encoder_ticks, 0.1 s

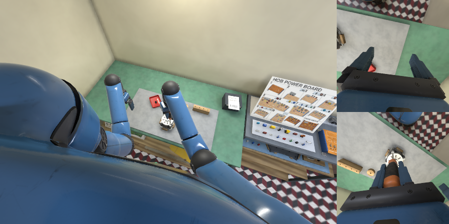R joints -48 31 78 0 -110 1, 434 179 223, 0 -1 -100, -73 68 -1, 30. L joints 40 11 99 0 -110 -34, 400 480 166, 0 0 -100, -10 99 0, 94. Torso joints 803. Base. Head 25 60. Camera 89 28 912, 45 21 -87, 43 -90 0
1499,2404,2936,2043,800,2059,30,2498,2170,3171,2049,801,1666,94,803,0,0,2048,2335,2734

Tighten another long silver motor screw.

1501,2400,2933,2047,812,2388,24,2498,2172,3169,2049,801,1666,94,803,0,0,2048,2334,2734
